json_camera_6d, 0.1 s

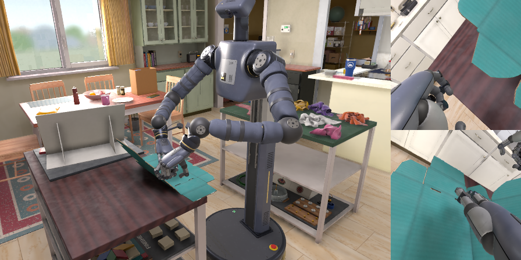R -123 174 1329, 3 96 29, 33 26 -91, 29, tips 56 104 74, 27 144 96, 5 152 103, -18 144 98, -40 122 87. L -82 181 1022, 3 94 35, 97 -10 20, 30, tips 16 -16 107, 16 -78 108, 6 -43 74, -10 -40 66, -21 -39 60. Base. Camera 1468, -2 -94 -34
{"right": {"position": [-0.123, 0.174, 1.329], "rotation": [0.945, -0.124, 0.304, 0.327, 0.260, -0.909], "gripper": 0.029, "thumb": [0.056, 0.104, 0.074], "index": [0.027, 0.144, 0.096], "middle": [0.005, 0.152, 0.103], "ring": [-0.018, 0.144, 0.098], "little": [-0.040, 0.122, 0.087]}, "left": {"position": [-0.082, 0.181, 1.022], "rotation": [-0.221, -0.334, 0.916, 0.975, -0.105, 0.196], "gripper": 0.030, "thumb": [0.016, -0.016, 0.107], "index": [0.016, -0.078, 0.108], "middle": [0.006, -0.043, 0.074], "ring": [-0.010, -0.040, 0.066], "little": [-0.021, -0.039, 0.060]}, "base": [0.000, 0.000, 0.000]}

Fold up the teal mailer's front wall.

{"right": {"position": [-0.139, 0.162, 1.324], "rotation": [0.861, -0.193, 0.471, 0.506, 0.236, -0.830], "gripper": 0.029, "thumb": [0.056, 0.104, 0.074], "index": [0.027, 0.143, 0.097], "middle": [0.004, 0.153, 0.103], "ring": [-0.018, 0.144, 0.098], "little": [-0.040, 0.124, 0.084]}, "left": {"position": [-0.083, 0.181, 1.022], "rotation": [-0.221, -0.335, 0.916, 0.975, -0.105, 0.196], "gripper": 0.030, "thumb": [0.016, -0.016, 0.107], "index": [0.016, -0.078, 0.107], "middle": [0.006, -0.043, 0.074], "ring": [-0.010, -0.040, 0.066], "little": [-0.021, -0.039, 0.060]}, "base": [0.000, 0.000, 0.000]}
